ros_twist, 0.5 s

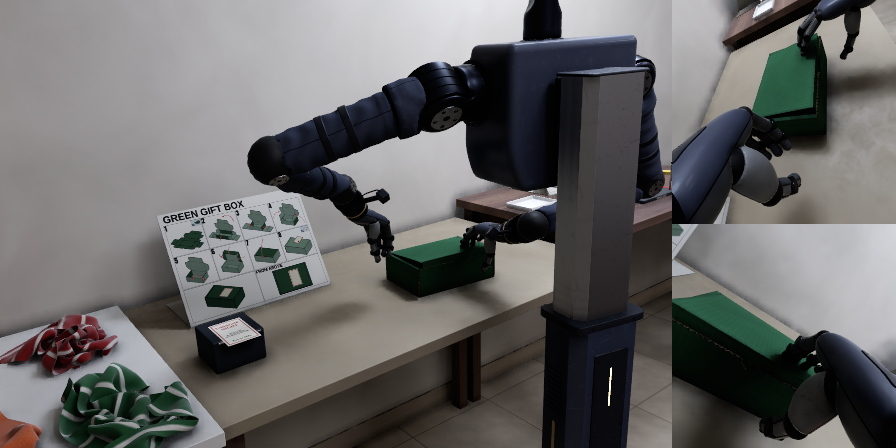R 374 -61 85, 45 12 -88, 89 7 46, 79, tips 15 3 124, 21 95 126, 5 98 125, -13 94 121, -28 93 108. L 382 209 139, -12 -8 -99, -57 82 0, 30, tips 15 -24 124, 21 -69 126, 4 -69 125, -13 -70 122, -27 -72 109. Base. Camera -951 813 658, 90 -33 -28, -36 -93 -7

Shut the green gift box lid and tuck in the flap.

right_twist: {linear: {x: -0.003, y: -0.001, z: -0.017}, angular: {x: 0.00, y: 0.00, z: 0.00}}
right_gripper: {position: 0.074}
right_thumb: {thumb_x: 0.000, thumb_y: 0.000, thumb_z: 0.000}
right_index: {index_x: -0.001, index_y: -0.006, index_z: -0.001}
right_middle: {middle_x: 0.000, middle_y: -0.009, middle_z: -0.001}
right_ring: {ring_x: 0.000, ring_y: -0.002, ring_z: 0.000}
right_little: {little_x: 0.000, little_y: 0.000, little_z: 0.000}
left_twist: {linear: {x: 0.000, y: 0.000, z: 0.000}, angular: {x: 0.00, y: 0.00, z: 0.00}}
left_gripper: {position: 0.030}
left_thumb: {thumb_x: 0.000, thumb_y: 0.000, thumb_z: 0.000}
left_index: {index_x: 0.000, index_y: 0.000, index_z: 0.000}
left_middle: {middle_x: 0.000, middle_y: 0.000, middle_z: 0.000}
left_ring: {ring_x: 0.000, ring_y: 0.000, ring_z: 0.000}
left_little: {little_x: 0.000, little_y: 0.000, little_z: 0.000}
cmd_vel: {linear: {x: 0.000, y: 0.000}, angular: {z: 0.000}}
